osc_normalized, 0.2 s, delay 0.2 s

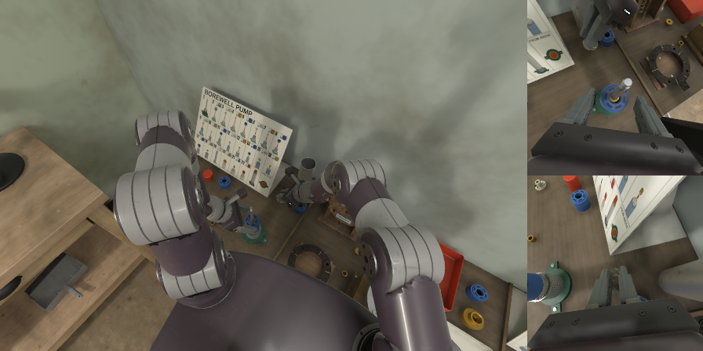R 466 155 83, 16 57 -81, 97 -26 1, 18. L 299 216 141, 37 -44 -81, -76 -65 1, 70. Base. Head 24 56. Camera 9 31 922, 51 23 -83, 41 -91 0

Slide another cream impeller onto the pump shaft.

[-0.192, 0.014, 0.189, 0.002, 0.008, 0.032, 0.74, -0.030, 0.202, -0.127, 0.000, 0.000, 0.000, -0.48, 0.000, 0.000, 0.000, 0.000, 0.000]
